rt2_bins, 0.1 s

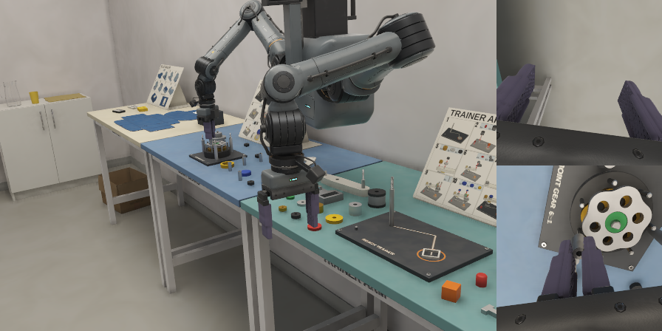R 300 -526 109, 0 0 -100, -73 -68 0, 13. L 349 600 172, 0 0 -100, 99 13 0, 94. Base. Camera 652 1496 601, -23 -93 -30, -96 26 -7

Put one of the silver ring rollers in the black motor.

0 128 128 126 128 128 128 254 128 128 128 128 128 128 0 128 128 128
